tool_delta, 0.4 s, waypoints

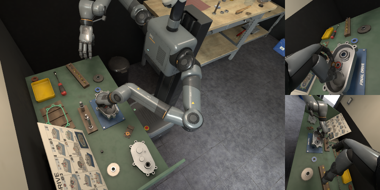R -233 700 783, -1 100 0, -6 0 -100, 96, tips 17 -13 122, 29 106 123, 6 107 125, -18 107 121. L -132 882 526, -2 100 4, 97 3 -25, 7, tips 17 -29 108, 25 -59 109, 6 -45 65, -13 -42 59. Base. Camera 1807, 8 82 57, 99 -10 0

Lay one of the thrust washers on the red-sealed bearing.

R499500500501500499500t500500500i500500500m500500500r500500500 L505491504501501508493t501496498i499504498m500500500r500501501 B500500500
